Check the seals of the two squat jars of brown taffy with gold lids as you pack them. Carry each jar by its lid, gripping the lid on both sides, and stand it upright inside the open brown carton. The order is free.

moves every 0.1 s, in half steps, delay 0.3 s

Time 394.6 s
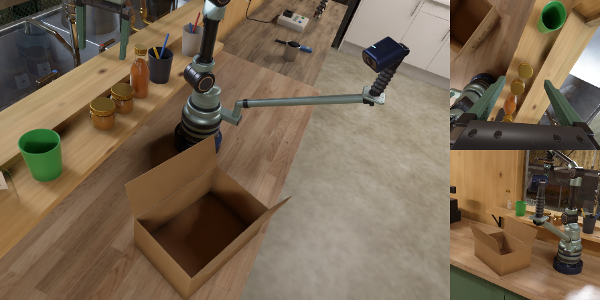C544 R448611426492600495400493507080

hold
R500504500499502502500
R499512502496508503500
R499524506494516506500
R498534508491522509500
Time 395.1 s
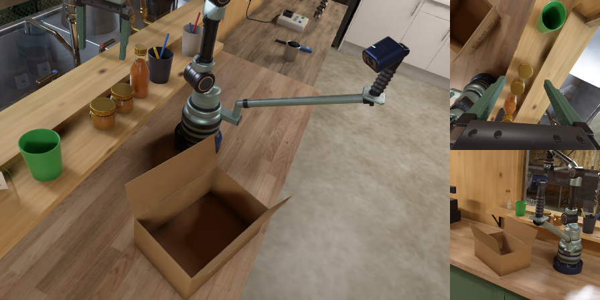C544 R448611426492600494401492507080

R497542510488528510500
R495544509487530511500
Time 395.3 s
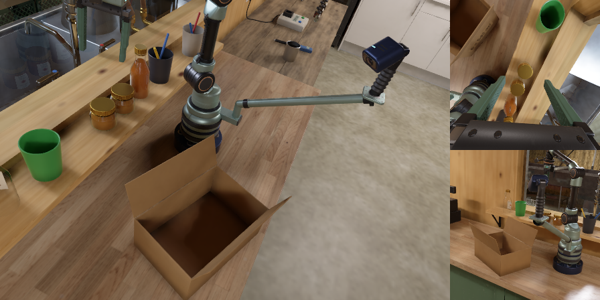C544 R448614426490599493401491513080

R496546512485532510500
R496548512485532510500
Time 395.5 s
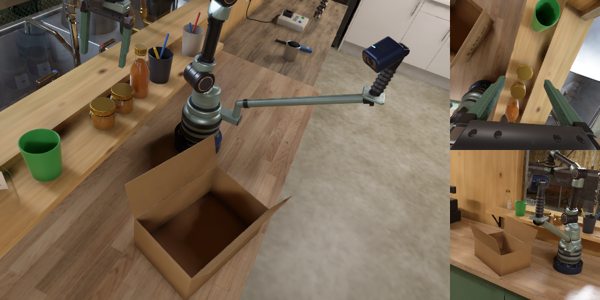C544 R447618427485598490403488523080

R497548510484530509500
R497546510483530511500
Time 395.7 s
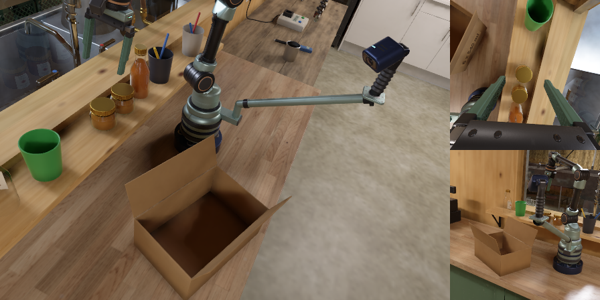C544 R447623428480597487407486534080

R496546512483530511500
R496546512482530508500
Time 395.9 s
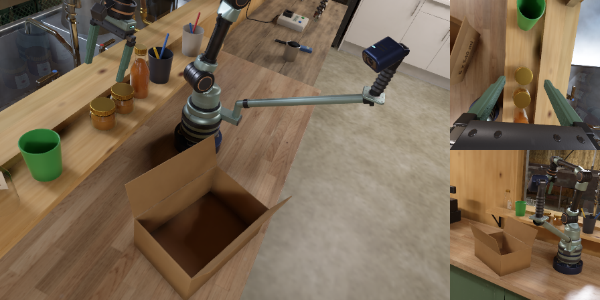C544 R447628429475595484412485545080

R496548512482530508500
R496546512482528508500
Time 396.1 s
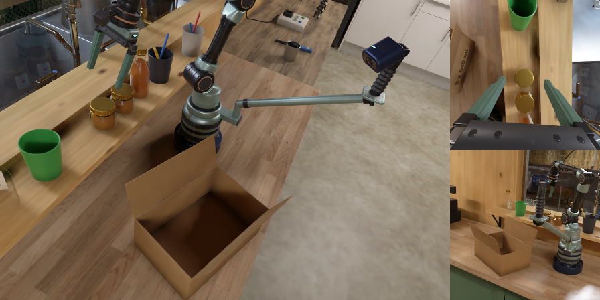C544 R446633430469593481418485556080

R497544510482526508500
R497538510483524507500
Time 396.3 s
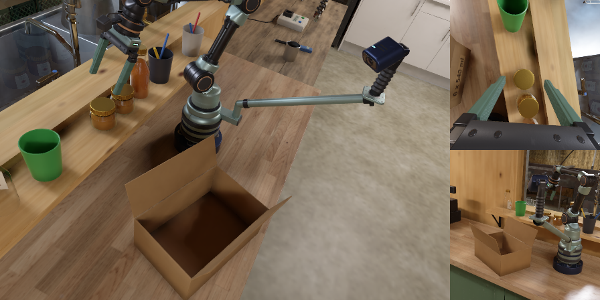C544 R446638431464591478426486565080

R498530508486518504500
R499520506492514502500
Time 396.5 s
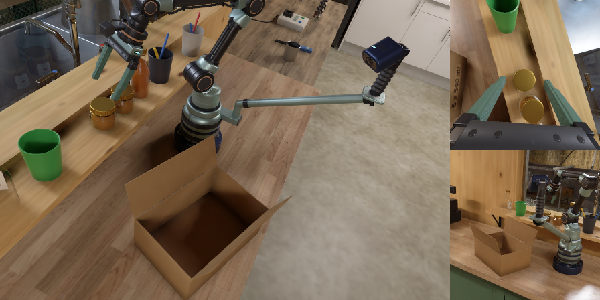C544 R446643432459588476433489573080

R500512504495508502500
hold
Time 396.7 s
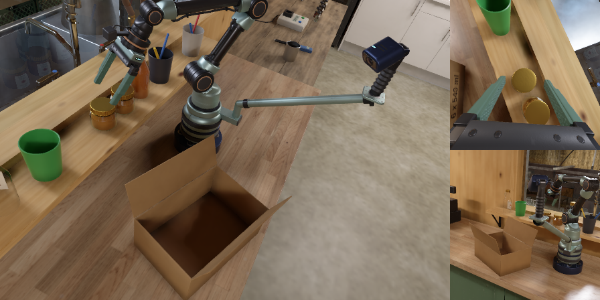C544 R445646433455586474439492578080

hold
hold
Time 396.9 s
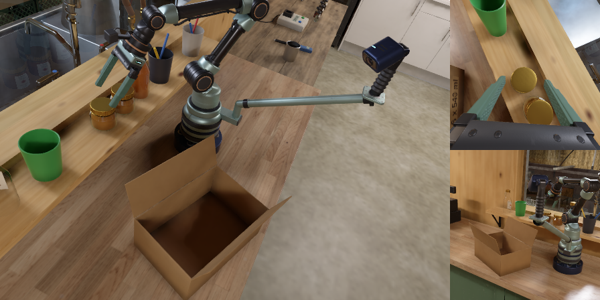C544 R445648434454585474441493581080

R497512496
R495526493500498500500
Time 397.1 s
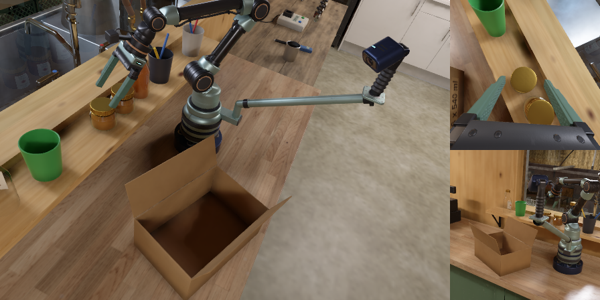C544 R445648434454585474441493581080

R493536492
R491534495
R491530495
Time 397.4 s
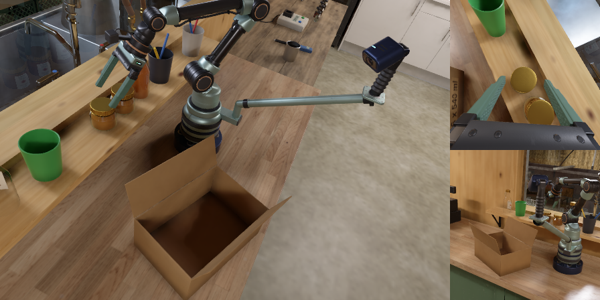C544 R445649433454585474441493581080

R493524496
R495518497
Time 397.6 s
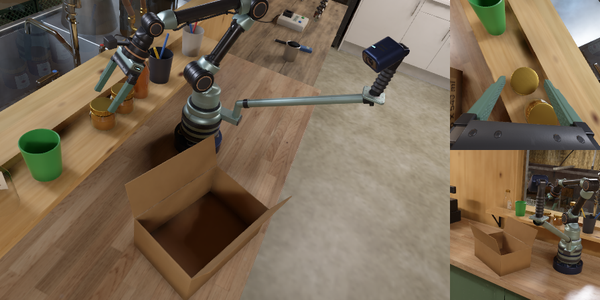C544 R444653432454585474441493580080

R496512500
R497508501
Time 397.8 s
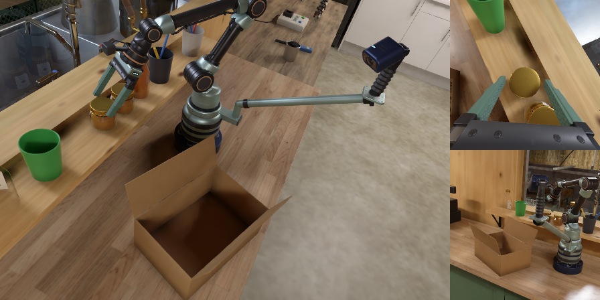C544 R443656432454585474441493580080

hold
hold
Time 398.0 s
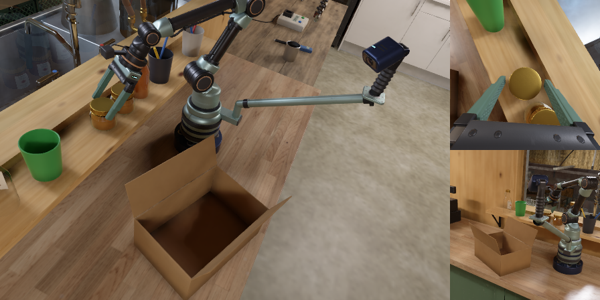C544 R443658432454585474441493580080

R500500500500500500495
hold
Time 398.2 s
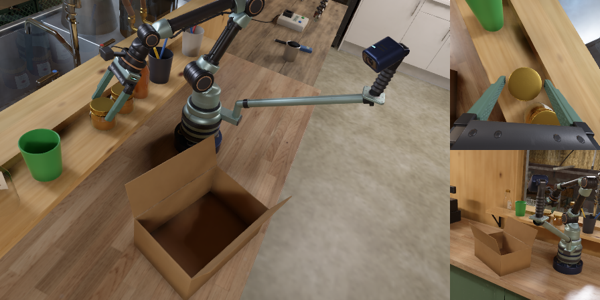C544 R443659432454585474441493580080

R500500500500500500495
hold
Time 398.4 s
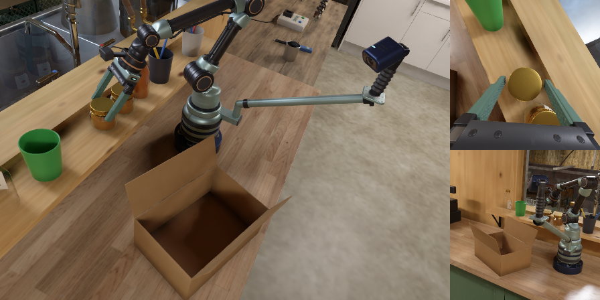C544 R443659432454585474441493580080

R500500500500500500495
hold
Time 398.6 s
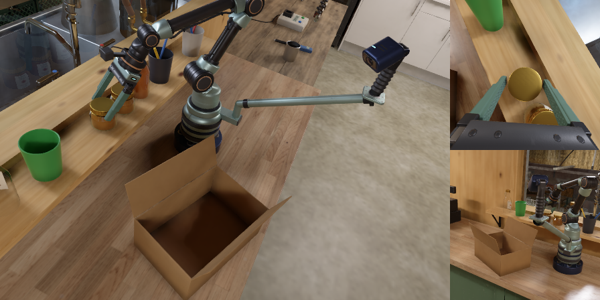C544 R443659432454585474441493580074

hold
R500482496
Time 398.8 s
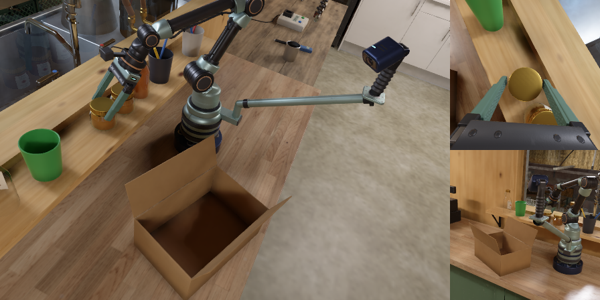C544 R443659432454585474441493580073

R503462486500496500500
R507442461500488500500
R518434437500480500500
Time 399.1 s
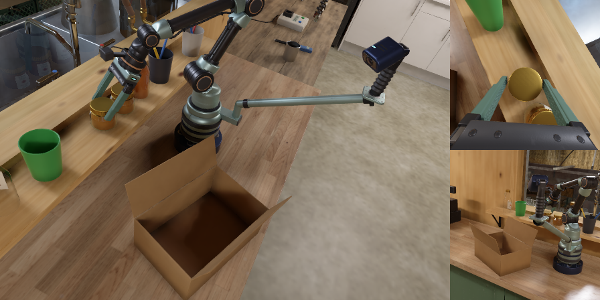C544 R443659432454585474441493580073

R527440415499472502500
R536452402499468502500
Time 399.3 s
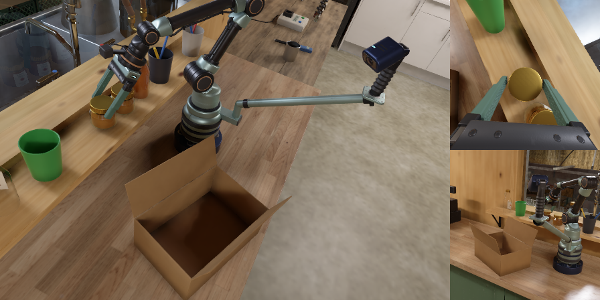C544 R443654430455585473439493579073

R547466394499466502500
R558476395498466499500
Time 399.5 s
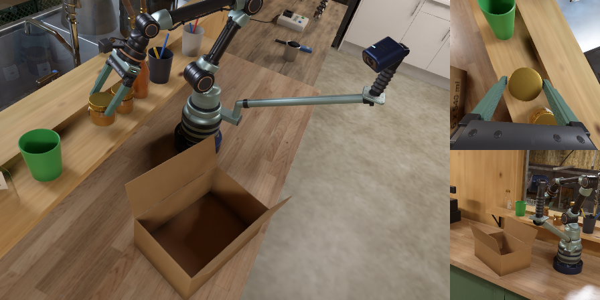C544 R445647423458585469433493574073

R566486397497466501500
R571494400497466501500
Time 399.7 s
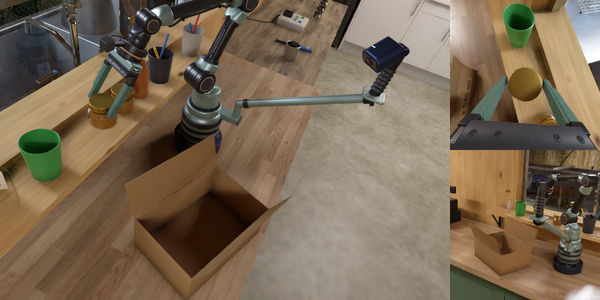C544 R449643412461585465424493565073

R578496404500466500500
R585496409500466500500
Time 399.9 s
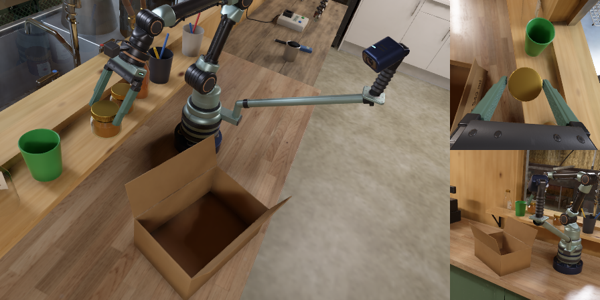C544 R454641402466585460417493556073

R592498417498466499500
R596500422498468499500
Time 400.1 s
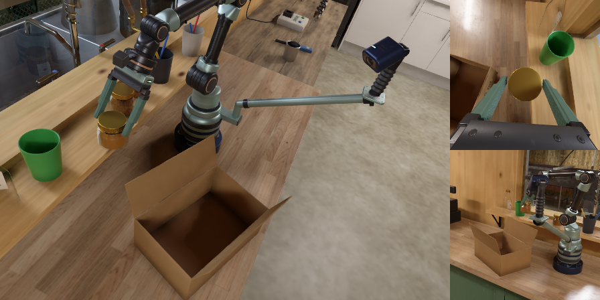C544 R461641392471585456411493545073

R599506428498470499500
R603516435498470499500
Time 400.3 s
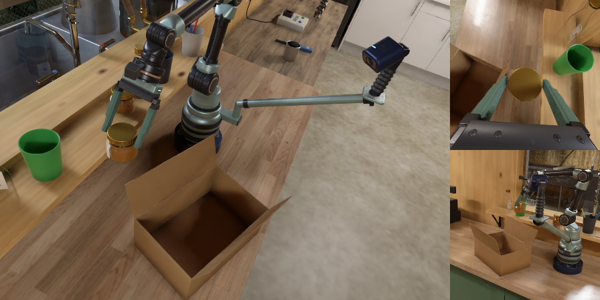C544 R470640382476585453406493534073

R603530443498470499500
R601540451497472501500
